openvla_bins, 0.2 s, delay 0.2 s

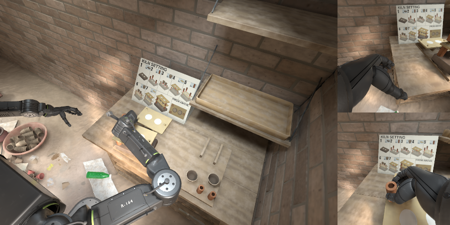R -229 26 892, -53 16 83, 63 -58 51, 21, tips 13 23 104, 17 57 105, 3 56 105, -10 52 102, -24 53 92. L -521 37 944, 52 71 48, -31 68 -67, 75, tips 13 5 105, 18 -83 105, 3 -83 105, -11 -84 103, -23 -81 90. Base. Camera 897, 5 -64 -77

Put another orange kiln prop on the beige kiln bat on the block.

128 131 132 128 128 128 20 128 128 128 128 128 128 128 128 128 128 128 128 128 128 128 128 128 128 128 128 128 237 128 128 128 128 128 128 128 128 128 128 128 128 128 128 128 128 128 128
